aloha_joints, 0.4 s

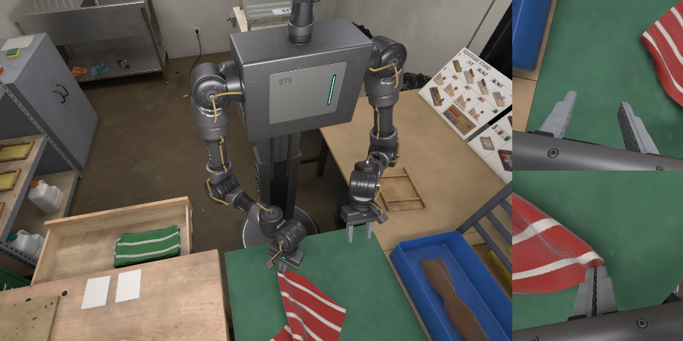R joints 7 7 -35 100 4 -101 76, 418 -136 887, 10 -11 -99, -71 -70 0, 2. L joints 9 16 -45 124 10 -103 35, 418 125 1001, 39 -2 -92, -5 -100 0, 54. Torso joints 945. Base. Camera 744 -276 1864, -62 12 -77, 24 97 -4
[0.163, 0.282, -0.780, 2.170, 0.175, -1.796, 0.606, 0.49, 0.119, 0.116, -0.606, 1.751, 0.071, -1.759, 1.322, 0.02, 0.945, 0.000, 0.000, 0.000]

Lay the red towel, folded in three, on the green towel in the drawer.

[0.159, 0.292, -0.777, 2.181, 0.178, -1.801, 0.616, 0.49, 0.146, 0.082, -0.627, 1.707, 0.056, -1.744, 1.301, 0.00, 0.945, 0.000, 0.000, -0.039]
